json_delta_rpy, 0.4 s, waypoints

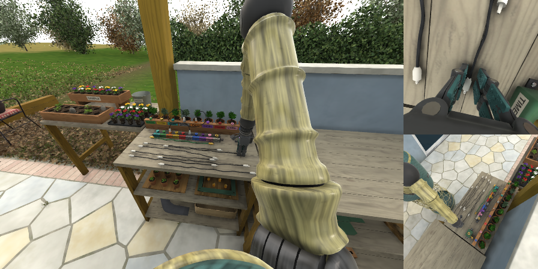R 501 -643 18, 0 0 -100, 70 -71 0, 23. Base. Head -36 35. Camera 121 -53 616, 66 -48 -57, -59 -81 0

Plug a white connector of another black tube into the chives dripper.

{"arm": {"position": {"x": 0.3, "y": 1.4, "z": -3.6}, "rotation": {"roll": -0.1, "pitch": -0.1, "yaw": 0.0}, "grip": 0.12}, "base": {"forward": -0.1, "left": 0.0, "turn_left": 0.0}}
